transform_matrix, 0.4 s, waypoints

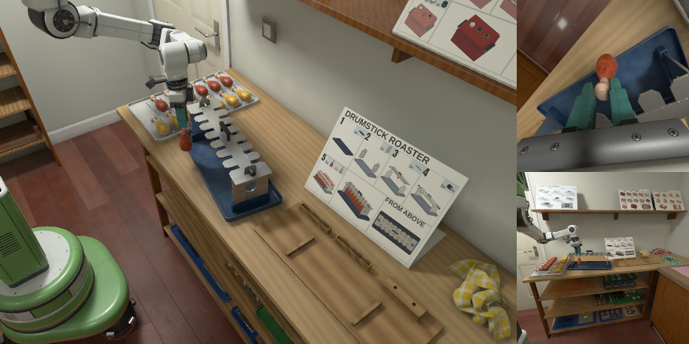R 540 -313 1086, -5 -11 -99, 60 79 -11, 23. Base. Camera 24 -1334 1905, 46 56 -68, 77 -63 0
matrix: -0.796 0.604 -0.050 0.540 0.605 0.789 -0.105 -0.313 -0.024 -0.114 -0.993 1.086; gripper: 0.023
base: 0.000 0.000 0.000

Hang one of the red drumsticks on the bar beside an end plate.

matrix: -0.930 0.366 -0.023 0.509 0.367 0.929 -0.055 -0.461 0.001 -0.059 -0.998 1.082; gripper: 0.017
